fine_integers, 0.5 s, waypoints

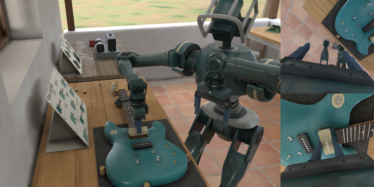R 458 -137 87, -1 1 -100, -51 -86 -1, 34. L 378 176 245, 0 0 -100, 0 -100 0, 110. Base. Camera 1145 660 745, -60 -68 -42, -75 67 -2
45824,-13730,8651,-30200,8263,137,3417,37773,17609,24515,31411,22,2,11000,0,0,0

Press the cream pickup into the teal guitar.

45778,-13865,7864,-30235,8141,146,86,37769,17611,24515,31409,25,1,11000,-10,-13,-1
